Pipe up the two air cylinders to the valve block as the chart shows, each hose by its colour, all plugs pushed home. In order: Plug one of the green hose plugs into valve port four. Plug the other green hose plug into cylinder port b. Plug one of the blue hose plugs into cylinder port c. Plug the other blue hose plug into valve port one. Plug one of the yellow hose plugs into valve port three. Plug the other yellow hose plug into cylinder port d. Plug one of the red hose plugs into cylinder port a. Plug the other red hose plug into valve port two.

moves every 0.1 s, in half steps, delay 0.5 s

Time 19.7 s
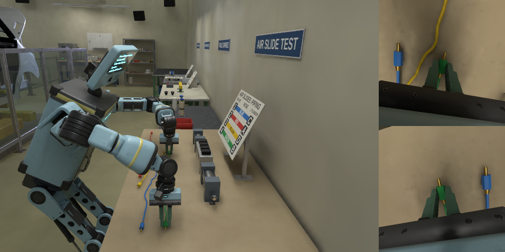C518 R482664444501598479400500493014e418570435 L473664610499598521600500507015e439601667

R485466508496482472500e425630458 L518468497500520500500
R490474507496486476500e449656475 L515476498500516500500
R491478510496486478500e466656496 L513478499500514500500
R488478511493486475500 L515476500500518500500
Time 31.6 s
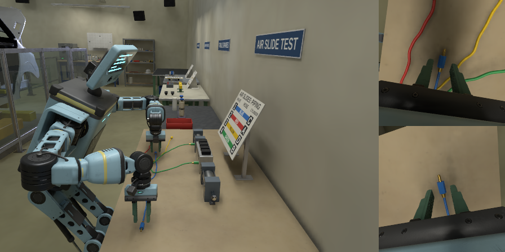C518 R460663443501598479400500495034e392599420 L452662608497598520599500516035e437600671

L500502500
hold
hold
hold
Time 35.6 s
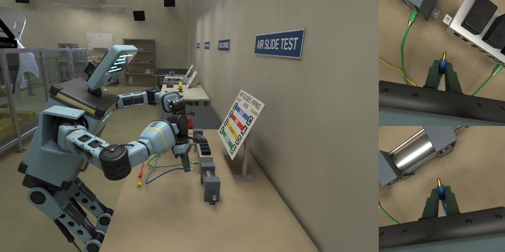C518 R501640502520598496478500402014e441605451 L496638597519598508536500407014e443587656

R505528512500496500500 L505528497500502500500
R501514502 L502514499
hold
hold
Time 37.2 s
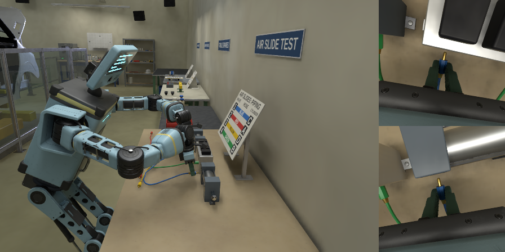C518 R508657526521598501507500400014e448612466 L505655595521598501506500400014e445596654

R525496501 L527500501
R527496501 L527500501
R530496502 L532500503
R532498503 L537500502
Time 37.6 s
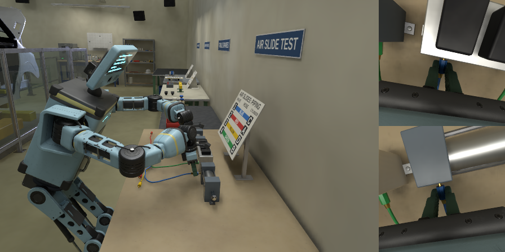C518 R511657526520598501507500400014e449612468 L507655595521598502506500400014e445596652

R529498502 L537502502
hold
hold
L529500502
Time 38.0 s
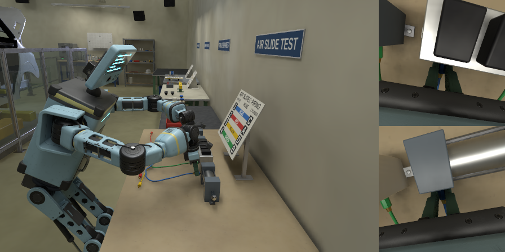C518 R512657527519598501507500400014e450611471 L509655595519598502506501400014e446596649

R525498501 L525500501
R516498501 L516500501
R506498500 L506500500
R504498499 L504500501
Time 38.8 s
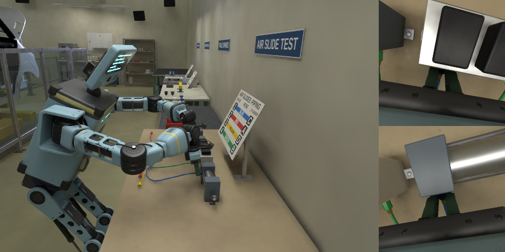C518 R514657527519598501507499400014e451611472 L510655596520598502506501400014e446597649

R500498500
R498488499 L498494501
R494476498500502500500 L496484501
R490462499500508500500 L494468500500498500500
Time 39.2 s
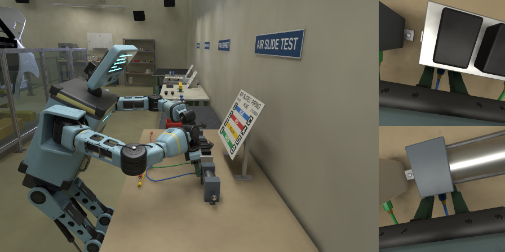C518 R514657526520598501507500400034e451611470 L511655595521598501506500400034e446595650

R484454498500516500500 L489456501500494500500
R476454495500526500500 L482448512500486500500
R470458496502534501500 L478448525500478500500
R462468493502538501500 L475460543500472500500
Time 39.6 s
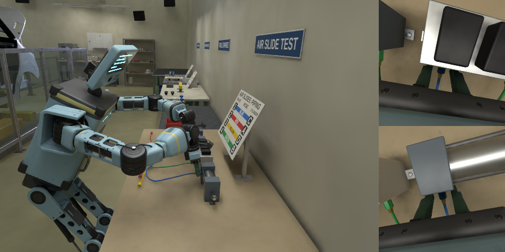C518 R514656526521598501507500400034e450611470 L510654596521598501506500400034e446595650

R454480493499538502500 L471476558500470500500
R450492494499538502500 L469492566500468500500
R448498493502538501500e492486479 L470500568502468501500
R446504491502540501500e491470474 L471504571501468502500
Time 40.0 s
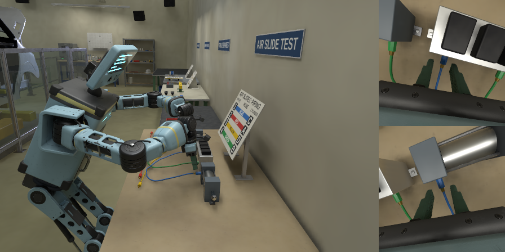C518 R510646526521598498492500400034e450607469 L507644597521598503514500401034e445590652

R446504491499540502500e492472479 L471504571499470502500
R448506493499538502500e492474483 L469506572500470500500
R448506493501538502500e492478483 L469506570500468500500
R446506493501538502500e491476481 L471506571500468500500
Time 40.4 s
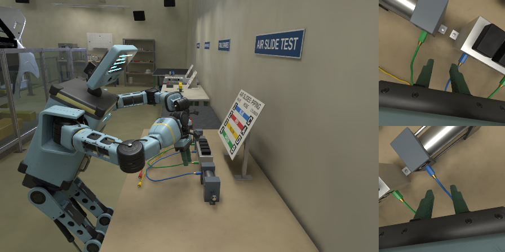C518 R500642525519598493464500407034e449606466 L501640610520598507536500407034e441587663

R446504491501538502500e492480485 L471506571500470500500
R446502491500540500500e493484490 L469504570502470501500
R446506493500540500500e494480492 L470506568501468502500
R448506493501538502500e494484492 L470506568499468502500
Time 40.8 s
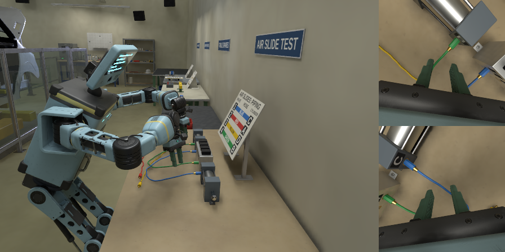C518 R488643523517598487438500421034e447600461 L494641625518598512557500418034e434587674

R448506493501538502500e493494488 L469504570500470500500
R446506493499538502500e494484492 L469504570500470500500
R446506493499538502500e493478490 L470506568500470500500
R448508493502538501500 L470506568500468500500
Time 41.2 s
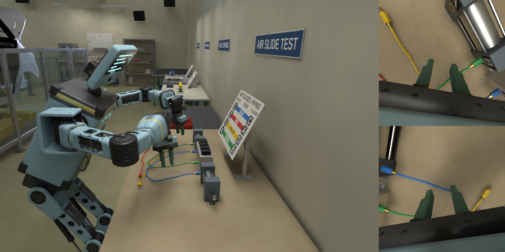C518 R476644521512598483418500442034e446596458 L487642640515598516574500433034e426588684

R448514493502540501500 L470512568500468500500
R448518493499540502500 L471518565500470500500
R452520494499538502500 L475524559500472500500
R460522495499534502500 L479526550502476501500
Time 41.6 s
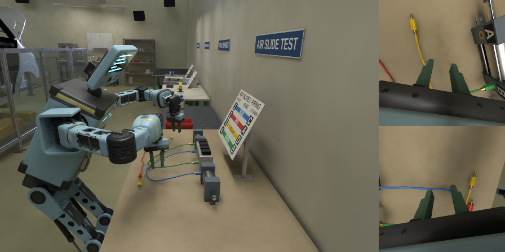C518 R465645519507598480405500468034e444593455 L481643655510598518588500452034e417589693

R466522496500528500500 L483526539502482501500
R474520497500518500500 L489520524500490500500
R480516498 L494512515
R490510499 L498506508
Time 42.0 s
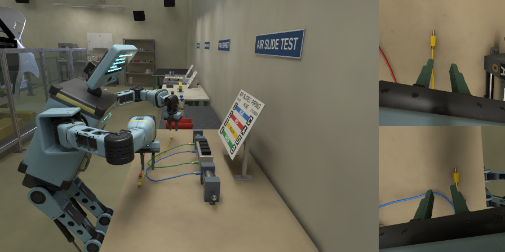C518 R454648518501598480400500497034e443593453 L474646670506598520596499474034e407591699

R498504499
hold
R500500500
hold
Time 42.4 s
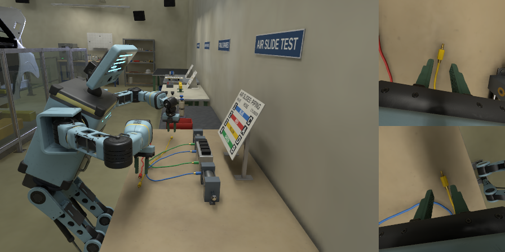C518 R447652517497598479401500515034e442596452 L471651677504598521599500485034e402593702

R500504500 L500504500
R500508500500496500500 L500510500
R499516498500492500500 L499520502499500502500
R497524497500490500500 L499528504
R497532497500488500500 L500536506
R499538496500488500500 L500542506
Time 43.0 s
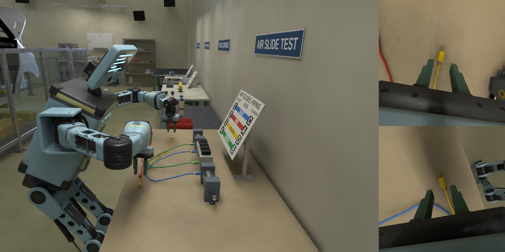C518 R446653517497598479401500514034e442596452 L471652678504598521599500484034e401593702

R500538494500492500500 L500540506
R500534494e494510492 L500532506500498500500e504502501
R499524496 L501522504
R499514496500500500466 L501512502500500500466
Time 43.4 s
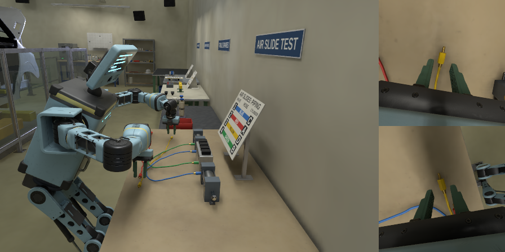C518 R446658517498598479400500508034e441598451 L471657678503598520599500484034e401595702

R501506498 L500506500
R500504500 L500504500
hold
hold
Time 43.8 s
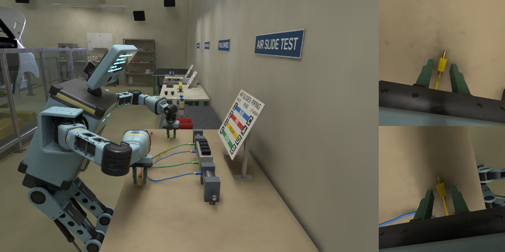C518 R445665515499598479400500504034e440602451 L471665680502598521599501485034e402597702

R498492499 L494492500
R496480501 L485480500
R490460499 L471458498
R482444499 L455444497
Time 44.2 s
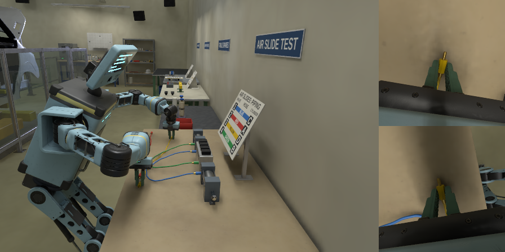C518 R445667515499598479400500503014e440603450 L471666680503598520599500485015e402597702

R474438497 L432436497
R470440496 L416438497
R468444497 L405442496
R470448498500498500500e498462501 L404448495
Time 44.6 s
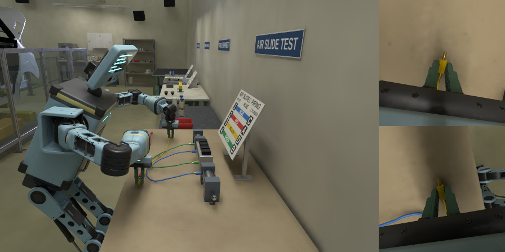C518 R445664515499598479400500503014e440602450 L469663680502598520599501485015e401596703

R482454499500492500500e498466499 L416454495
R494458498500482500500 L435458496
R511466499498472501500 L462464493499506502500
R525472501498466499500e498470501 L488470492500512500500
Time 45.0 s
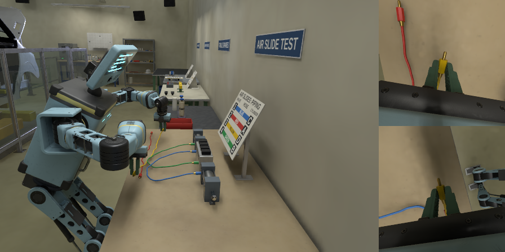C518 R439650515499598480400500504014e439596449 L453649679503598520599500485015e388594707

R537476502500462500500e494466500 L511474491502522501500
R547478503500462500500e494476498 L529476487499530502500
R560480503500462500500 L547480482499534502500
R570484503499462498500 L563484476500534500500
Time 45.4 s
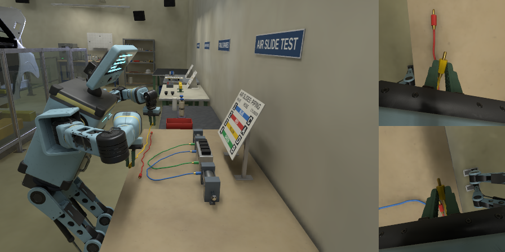C518 R436640514502598480400500494014e439589448 L437640677503598520599500484015e374594710

R577488501499462498500 L573488469501534498500
R583488501501460498500 L582490461501534498500e574480482
R586492498500460500500 L587494450500534500500e583480472
R587496494501462498500 L588496440498534499500e589482465
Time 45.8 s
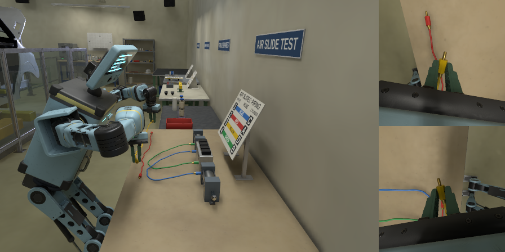C518 R445635515507598481406500467014e438584448 L440634675506598519594501467015e375593710

R585500493501464498500 L585502429498534499500e587486458
R582500490499466498500 L581502421501532498500e587484452
R572504487499468498500 L572506415501528498500
R565508485501468498500 L566508409498528499500
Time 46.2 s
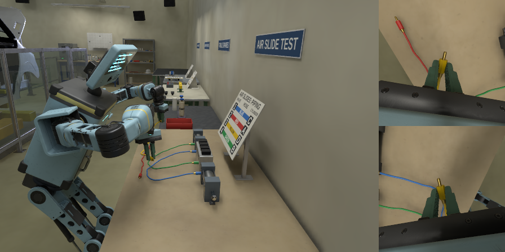C518 R462633515512598484419500441014e439584449 L457631668511598518583501444015e389589707

R559510482501470498500 L557510404498526499500
R552510479501472498500e495502495 L551510402501524498500
R545512480500474500500 L544514398500524500500
R540514478498474499500 L538514396498524499500
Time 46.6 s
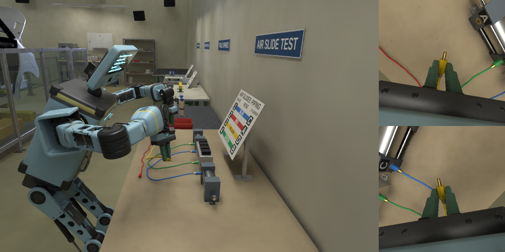C518 R480633513516598487437500422014e440586450 L475632652515598515567501425015e409586698

R536518475498474499500 L535518393498522499500
R532514474501476498500 L531516392501522498500
R527516472501478498500e491520487 L526518393500522500500
R525520472500478500500 L523520392498522499500
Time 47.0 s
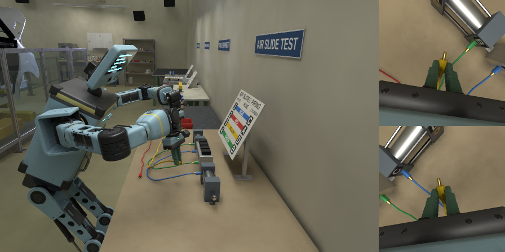C518 R492635509519598492456501410014e440587450 L487634631518598511551501414015e425585684

R522524473500476500500 L520524393498522499500
R520524473501474498500 L518526393499522498500e532508409
R517532471499474498500 L518532395501522498500e526512408
R515538471498474499500 L517536397500524500500e520520408
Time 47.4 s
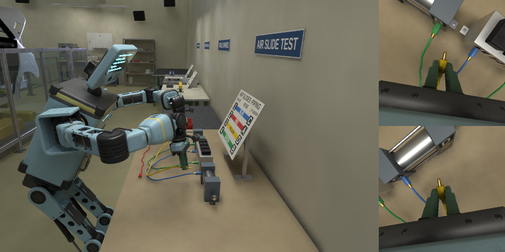C518 R499639504520598495473500404014e439589448 L495638608519598508536501407015e438586668

R513544477500480500500 L514544415498520499500e514526423
R513546483500484500500 L512548435498514499500
R509542490 L509542463500508500500
R505528497 L505528483
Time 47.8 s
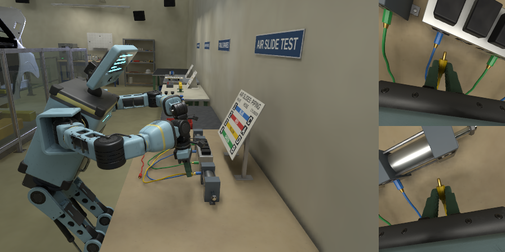C518 R504644498521598499492501400014e437593446 L500643585520598505520500402015e446589649

R502514501 L501514496
hold
hold
L500500500
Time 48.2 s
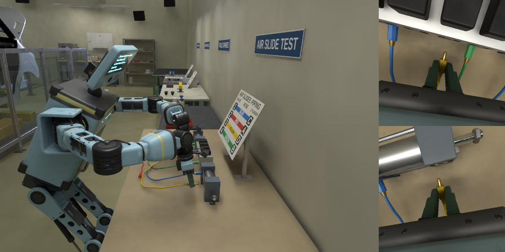C518 R507654493521598501506500400014e435597444 L503653568520598502507500400015e449594632

R500500500
R500500500500498500500
hold
L500500500
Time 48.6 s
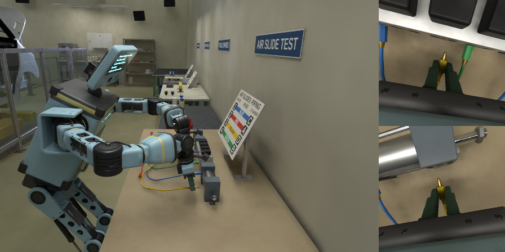C518 R507657493521598501506500400014e435599444 L503655567521598502506500400015e449596630

hold
hold
R506500493 L506500508
R512500487 L515500515
R516500488 L517500513498500499500
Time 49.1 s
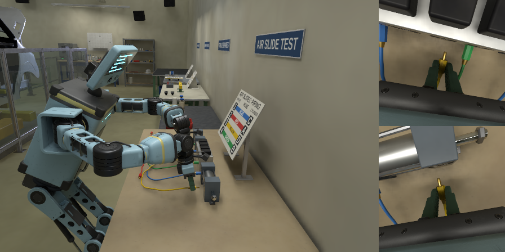C518 R507657493521598502507500400014e435599444 L503655567520598502507501400015e449596630

R515500492 L516500509
R514500496 L515500506
R515500498 L514500502
R515500500 L515500500
R516500502 L515500500
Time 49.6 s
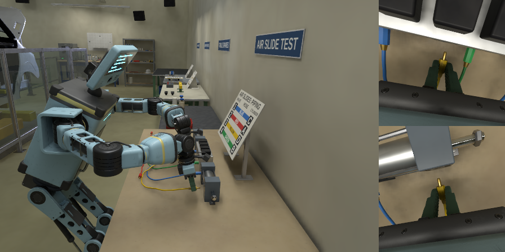C518 R508657491521598502507500400014e435599444 L505655569520598502507501400015e449596630

R518500503 L518500501501500498500
R522500502 L524502503
R525498501 L527502501
R527498501501500498500 L529502502
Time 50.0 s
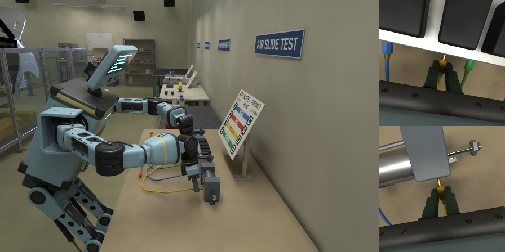C518 R512657490521598502507500400014e437599446 L508655570521598501506500400015e449596630

R530498502 L533502501
R533498501 L531502501
R527498501
hold
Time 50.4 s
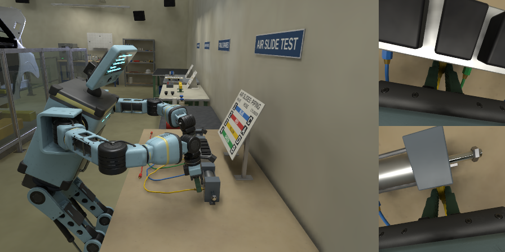C518 R514657490520598501507500400014e439599448 L510655570520598501506500400015e449596627

hold
R516498501 L518502501
R506498500 L508500500
R504498501 L504500499
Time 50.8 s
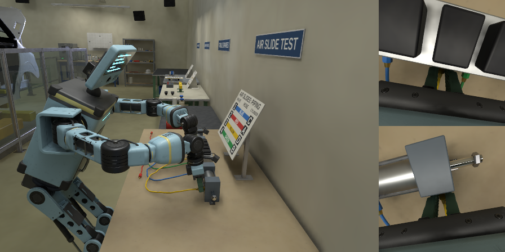C518 R516657491518598501507500400014e441600451 L512655571519598502507501400015e449597624

R504498501501500496520 L504500499499500496520
R504498501 L504500499
hold
L501500502500500500500
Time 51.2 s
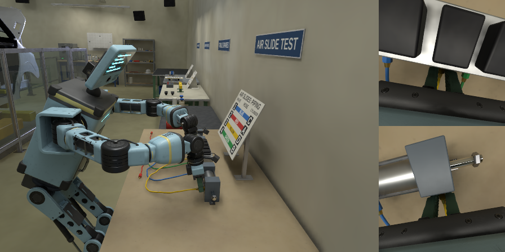C518 R516657491518598501507500400014e441600451 L512655571519598502507501400015e449597624

hold
L500500500
hold
hold
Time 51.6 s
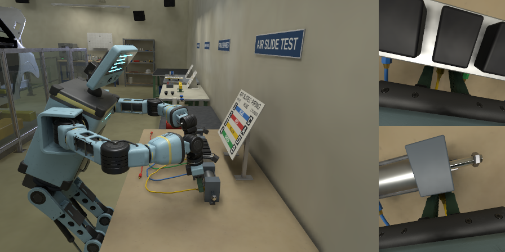C518 R516657491519598502507500400014e440599449 L512655570521598501507500400035e449597626

L500498500
R498492499 L498490499
R496482499 L494476500
R492466500500502500500 L486454504500494500500
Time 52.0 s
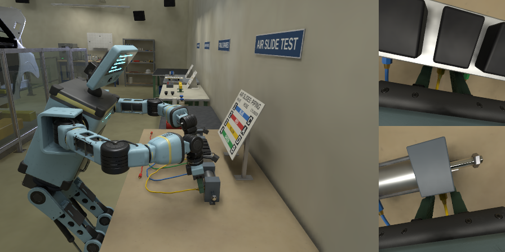C518 R516657491520598502507500400034e440599449 L512655571521598501507500400035e449596627

R485454500500508500500e494474492 L480438513500488500500
R477448506500518500500 L470440531500482500500
R469452512500526500500 L459454555500476500500
R459464521500530500500 L451476577500472500500
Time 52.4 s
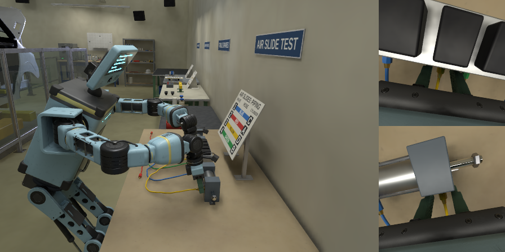C518 R516656491520598502507500400034e440599449 L512654570521598501506500400035e449596627

R450476529499534502500 L446494593500468500500
R446490535501534502500 L445504597501468502500
R446500536502532501500 L445504599501468502500
R444506536500532500500 L445506599499468502500
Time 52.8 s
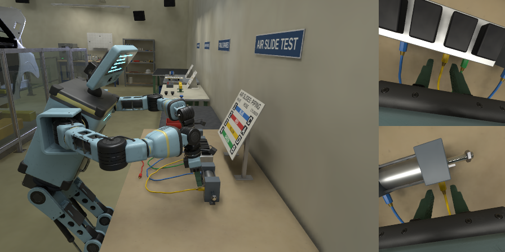C518 R514649491521598501503501400034e438595447 L509644572521598502512500401035e449590632

R444506536499532502500 L445506599500468500500
R443504538501532502500 L445506599500468500500
R445504538502532501500 L445504597501468502500e448498579
R446506536502534501500 L445504597501468502500e443496575
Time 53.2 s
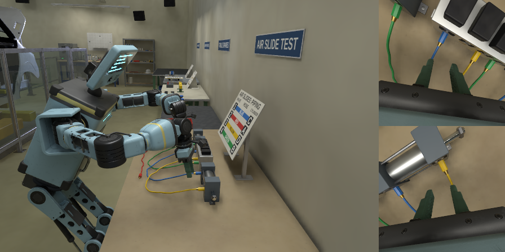C518 R503641497520598496476500403034e437592446 L496640592520598507536500407035e445587652

R444506536501534502500 L445504597500466500500
R443506538499532502500 L443508598499466502500
R445502538500532500500e515492519 L445504597499468502500
R446504536502534501500 L445504597501468502500
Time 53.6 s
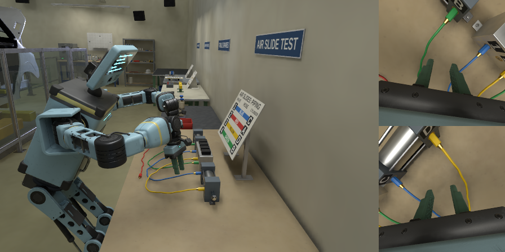C518 R491642505518598491454500411034e437592446 L484641613518598511557499418035e435588672

R444504536501534502500 L446504595502468501500
R443506538499532502500 L446504595500468500500
R443506538499532502500 L443504596500468500500
R443506538501534502500 L443506598499468502500
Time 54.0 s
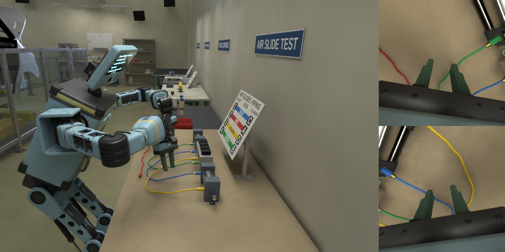C518 R479643513516598487433500425034e440593450 L472642633514598515576499435035e421588689

R443506538502534501500e519486535 L443506596501468502500
R443508538500532500500e520474539 L444504594502468501500
R446512536499532502500e520484539 L444504594500468500500
R448518535501532502500 L446510595500468500500
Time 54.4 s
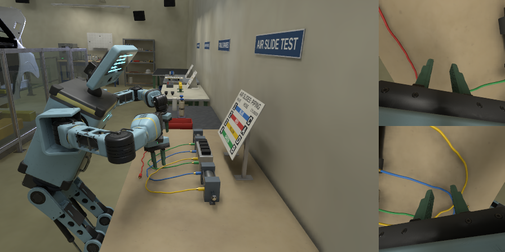C518 R467644521512598483417500444034e444592455 L460643654510598518589499455035e403591701

R451522534502532501500 L449516590500470500500
R459526528500526500500 L455526577502474501500
R469524522499520502500 L463534562502476501500
R477520516501512502500 L475530543500486500500
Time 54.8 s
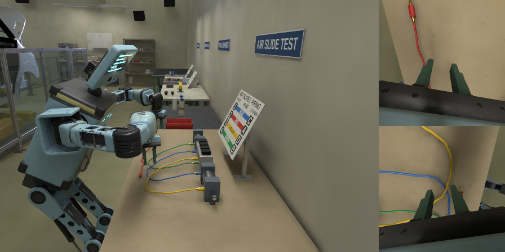C518 R455645529508598481406501466034e448590463 L447644675505598520597500477035e382593709

R487514511 L485520523
R493508504500500500500 L493510510
hold
hold
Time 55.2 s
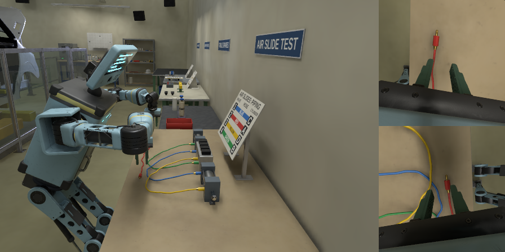C518 R444650536503598480401501488034e452591471 L436647694501598520600500499035e364596710

hold
R502506499 L500506500500498500500
R505516497 L501514502
R505530495 L501528504501498502500
